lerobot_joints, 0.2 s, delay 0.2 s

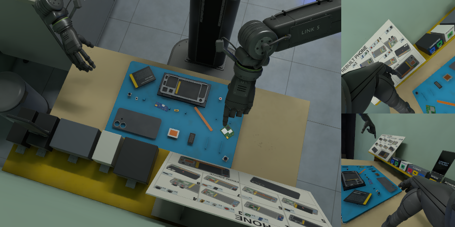R joints -18 70 22 112 112 -55 -17, 433 -322 142, 0 50 -87, 87 43 25, 81, tips 13 -10 103, 18 89 104, 3 90 105, -11 90 102, -24 88 86. L joints 130 43 -114 106 86 -68 63, 546 157 298, 0 0 -100, -100 0 0, 61, tips 13 10 103, 13 -89 104, 5 -38 67, -9 -34 64, -18 -32 64. Torso joints 767. Base. Camera 855 113 1068, -30 -12 -95, -28 96 -3
{"right_j1.pos": -18.5, "right_j2.pos": 70.4, "right_j3.pos": 21.8, "right_j4.pos": 112.1, "right_j5.pos": 112.3, "right_j6.pos": -55.0, "right_j7.pos": -16.6, "right_grip.pos": 100, "right_thumb_x.pos": 12.5, "right_thumb_y.pos": -10.4, "right_thumb_z.pos": 103.3, "right_index_x.pos": 17.7, "right_index_y.pos": 89.0, "right_index_z.pos": 104.3, "right_middle_x.pos": 3.3, "right_middle_y.pos": 89.6, "right_middle_z.pos": 105.3, "right_ring_x.pos": -10.5, "right_ring_y.pos": 89.9, "right_ring_z.pos": 102.2, "right_little_x.pos": -23.7, "right_little_y.pos": 87.8, "right_little_z.pos": 85.8, "left_j1.pos": 130.1, "left_j2.pos": 42.8, "left_j3.pos": -114.0, "left_j4.pos": 105.9, "left_j5.pos": 86.0, "left_j6.pos": -68.4, "left_j7.pos": 63.4, "left_grip.pos": 76, "left_thumb_x.pos": 12.7, "left_thumb_y.pos": 10.5, "left_thumb_z.pos": 103.3, "left_index_x.pos": 13.3, "left_index_y.pos": -88.7, "left_index_z.pos": 104.0, "left_middle_x.pos": 4.8, "left_middle_y.pos": -37.9, "left_middle_z.pos": 66.9, "left_ring_x.pos": -8.6, "left_ring_y.pos": -34.0, "left_ring_z.pos": 63.7, "left_little_x.pos": -17.6, "left_little_y.pos": -31.7, "left_little_z.pos": 63.6, "t1.pos": 766.9, "forward.pos": 0.0, "left.pos": 0.0, "turn_left.pos": 0.0}

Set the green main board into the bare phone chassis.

{"right_j1.pos": -18.5, "right_j2.pos": 70.4, "right_j3.pos": 21.8, "right_j4.pos": 112.1, "right_j5.pos": 112.2, "right_j6.pos": -55.0, "right_j7.pos": -16.6, "right_grip.pos": 100, "right_thumb_x.pos": 12.5, "right_thumb_y.pos": -10.3, "right_thumb_z.pos": 103.3, "right_index_x.pos": 17.8, "right_index_y.pos": 89.0, "right_index_z.pos": 104.3, "right_middle_x.pos": 3.3, "right_middle_y.pos": 89.6, "right_middle_z.pos": 105.3, "right_ring_x.pos": -10.6, "right_ring_y.pos": 89.9, "right_ring_z.pos": 102.2, "right_little_x.pos": -23.7, "right_little_y.pos": 87.8, "right_little_z.pos": 85.8, "left_j1.pos": 129.3, "left_j2.pos": 43.8, "left_j3.pos": -113.8, "left_j4.pos": 106.4, "left_j5.pos": 86.0, "left_j6.pos": -66.7, "left_j7.pos": 60.4, "left_grip.pos": 68, "left_thumb_x.pos": 12.7, "left_thumb_y.pos": 3.5, "left_thumb_z.pos": 104.2, "left_index_x.pos": 13.1, "left_index_y.pos": -81.8, "left_index_z.pos": 104.9, "left_middle_x.pos": 4.8, "left_middle_y.pos": -36.9, "left_middle_z.pos": 62.9, "left_ring_x.pos": -8.6, "left_ring_y.pos": -33.6, "left_ring_z.pos": 55.1, "left_little_x.pos": -18.1, "left_little_y.pos": -32.9, "left_little_z.pos": 50.1, "t1.pos": 766.9, "forward.pos": 0.0, "left.pos": -0.2, "turn_left.pos": 0.0}
